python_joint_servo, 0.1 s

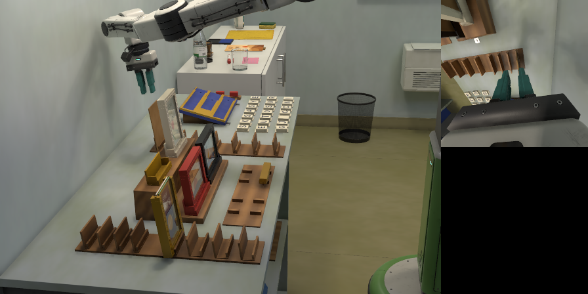R joints -2 70 81 45 -76 -89 45, 867 -270 220, -15 0 -99, 99 4 -15, 20. Torso joints 558. Base. Camera 187 1586 778, 21 -91 -37, -98 -22 -3
arm.servo_j([-0.033, 1.229, 1.410, 0.791, -1.321, -1.551, 0.781])
arm.gripper.move(0.020)
torso.move(0.558)
base.move(0.000, 0.000, 0.000)

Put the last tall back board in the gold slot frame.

arm.servo_j([0.099, 1.212, 1.378, 0.595, -1.307, -1.488, 0.846])
